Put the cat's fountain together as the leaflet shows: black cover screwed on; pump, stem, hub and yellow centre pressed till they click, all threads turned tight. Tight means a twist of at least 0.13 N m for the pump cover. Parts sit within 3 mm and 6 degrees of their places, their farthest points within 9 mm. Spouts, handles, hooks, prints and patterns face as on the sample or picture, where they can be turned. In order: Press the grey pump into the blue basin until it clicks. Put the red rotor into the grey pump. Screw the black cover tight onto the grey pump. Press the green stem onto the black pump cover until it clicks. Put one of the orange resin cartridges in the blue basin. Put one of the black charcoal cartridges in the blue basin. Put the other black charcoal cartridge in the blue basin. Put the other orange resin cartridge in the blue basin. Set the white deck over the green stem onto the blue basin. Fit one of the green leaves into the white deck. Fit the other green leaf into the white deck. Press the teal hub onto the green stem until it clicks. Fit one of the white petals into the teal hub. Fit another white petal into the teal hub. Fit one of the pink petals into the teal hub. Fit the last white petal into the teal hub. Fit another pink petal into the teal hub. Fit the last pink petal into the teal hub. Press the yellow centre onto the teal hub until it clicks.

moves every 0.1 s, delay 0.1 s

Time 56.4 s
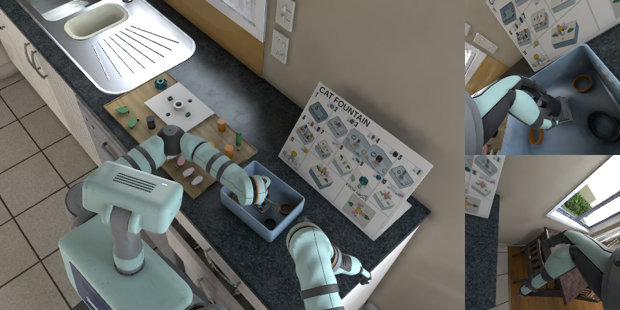C554 R559749348500600500600500493081t513490603i518589604m503590605e542727279 L521805434500600500474500403048t513491604i520430605m505430605e453763457

L498498499499465501500e524417449
L498495502500468499500e519437444
L499494503501475499500e514465454
L499496502500487500500e508486474
L498499501500497500500
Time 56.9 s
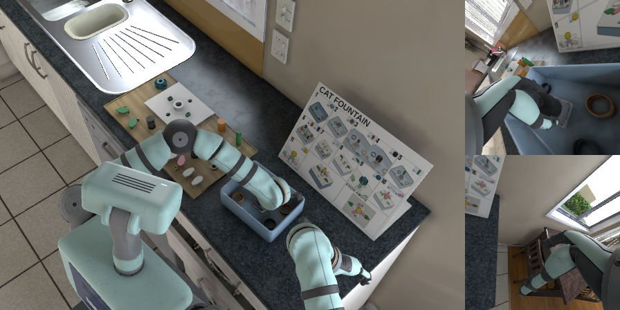C554 R559749348500600500600500493081t513490603i518589604m503590605e541726278 L521804434500600500531500405048t513491604i520430605m505430605e464728432

hold
L499498501500500500500t500496500i500503500m500504500
Lt500494500i500505500m500505500
Li500505500m500505500
Lt500495500i500505500m500505500
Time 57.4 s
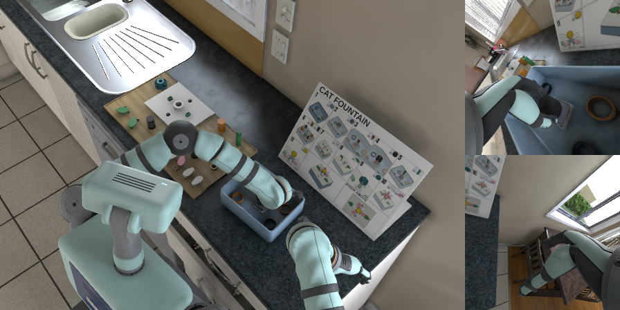C554 R559749348500600500600500493081t513490603i518589604m503590605e541727278 L521804435500600500532500405041t513487604i520434605m505434606e464727430

Lt500496500i500505500m500505500
Lt500501500i500505500m501501500
Lt500495499i500502500m500503499
Lt501486498i499504499m500506498
Lt501479495i499508498m500509497
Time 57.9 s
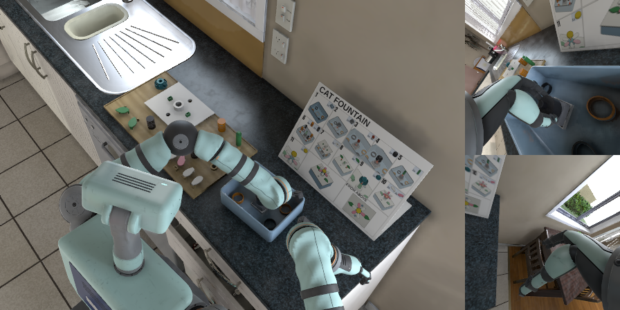C554 R559749348500600500600500493081t513490603i518589604m503590605e541727278 L521804435500600500532500405036t513486604i520438606m505437605e464727430

Lt501485497i499505499m500506498
Lt500487497
Li500506499m500507498
hold
hold
L498501500
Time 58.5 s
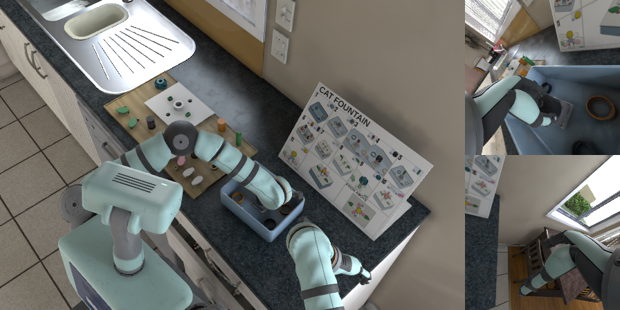C554 R559749348500600500600500493081t513490603i518589604m503590605e541727278 L521804435500600500532500405034t513484604i520438605m505437605e464727430

L498503500500502500500
L498502500500511500500t501486497i499506499
L498502500500523500500t501483497i499507499m500508498
L498502501500537500500t501481496i499508499
L498502501499548500500m500509498
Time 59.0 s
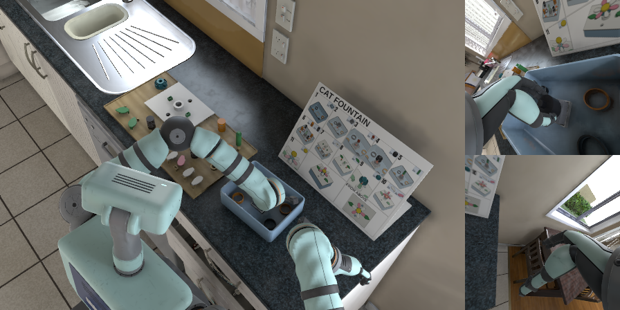C554 R559749348500600501600500493081t513490603i518589604m503590605e542727279 L521805435500600501507501400034t513484604i520438605m505437605e462727434

L498502500499553500500t501480496
L498502500500554500500
L498502500500554500500
L498502501499554500500
L498502501499554500500
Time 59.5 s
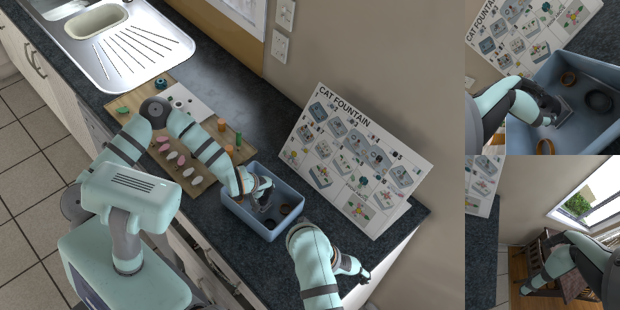C554 R559749348500600501600500493081t513490603i518589604m503590605e542727279 L521805434500600500420500440033t513484604i520438605m506437605e446733456

L498502501500554500500
L499502501500553500500
L499501501500551500500e489536513
L499501501499552500500
L499502502499553500500
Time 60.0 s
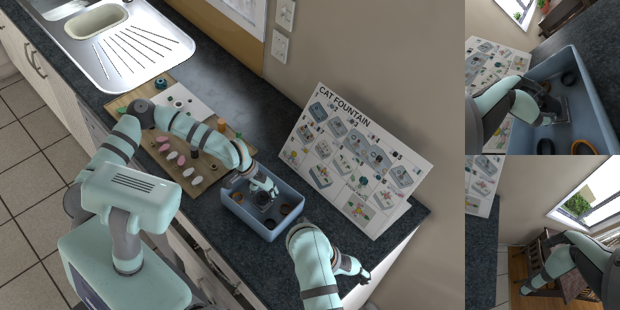C554 R559749348500600501600500493081t513490603i518589604m503590605e542727278 L521805434499600501406498535033t514484604i521438605m506437605e433747468

L499501501499554499500
L499501500499554500500
L500501499499554500500
L500501499500553500500e544516467
L499501499500544500500e538516467
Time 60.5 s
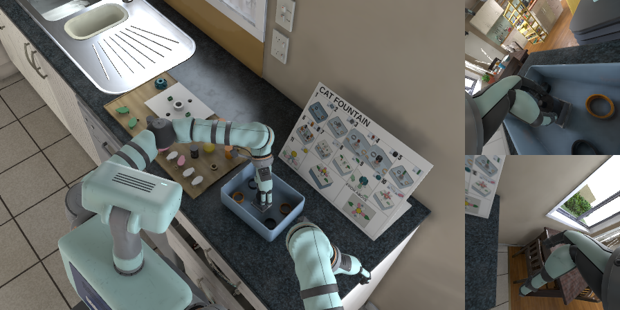C554 R559749348500600500600500493081t513490603i518589604m503590605e542727278 L521805435500600500480500598033t514484604i521438605m506437605e445762463

L499501499500532500500e529510472
L498501499500518500500
L498501499
hold
Lt496481495i499509498m500508498
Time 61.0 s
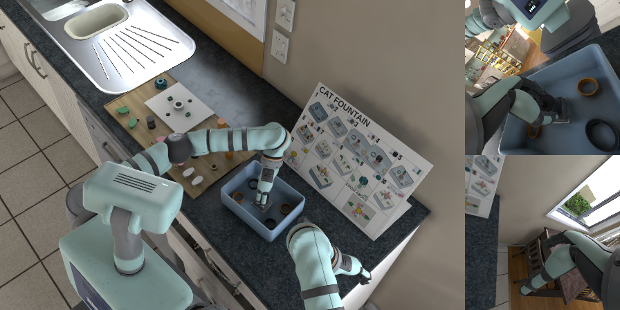C554 R559749348500600500600500493081t513490603i518589604m503590605e542727279 L521805435500600500519500598033t516484605i520438605m505438605e457766452

Lt497485496i499507498m500506498
L498500499500501500500t499494499i500503499m500502499
L498499499t500501500i500499500m500499500
L499498500t500501500m500499500
L499497501500500500500t500501500i500498500m500498500
L499498500500491500500t500502500i500498500m500498500e496509503
L498498500500480500500t499505500i500495500m500495500
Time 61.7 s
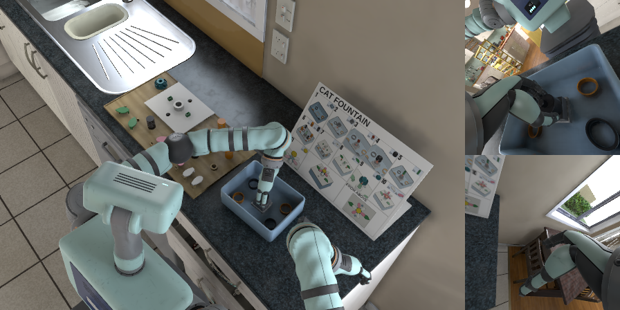C554 R559749348500600500600500493081t513490603i518589604m503590605e542727279 L522805435500600500518500598038t517486604i520435605m505436605e457766452

L498498501500468499500t497505500i500495500m500495500
L498499500500457499500
L498499500500452500500t497502500e465514523
L498498500500453500500
L499498499499461499500t499500500
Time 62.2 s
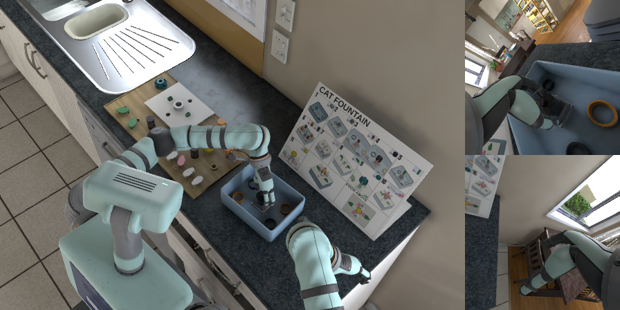C554 R559749348500600500600500493081t513490603i518589604m503590605e542727278 L521805435499600501448499585048t514491604i520430605m505431605e443773463

L499499499499472499500
L499499500499485499500
L499499500500495499500
L498499500500499500500
Lt499497500i500503500m500502500
